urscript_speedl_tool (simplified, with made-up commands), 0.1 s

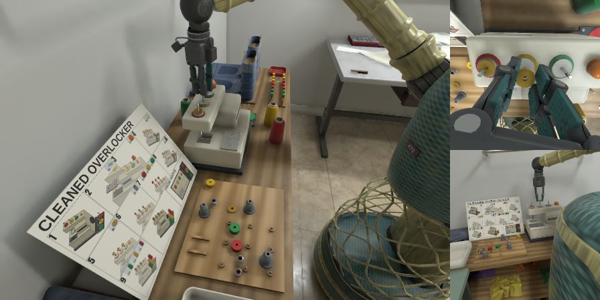R -73 363 719, 0 100 0, 45 0 89, 23. Base. Camera 617, 0 66 75, 100 0 0

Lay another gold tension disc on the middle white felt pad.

speedl(in_tool([-0.003, -0.002, 0.062, 0.00, 0.00, 0.00]), a=5)
rq_move(206)
set_base([0.000, 0.000, 0.00])
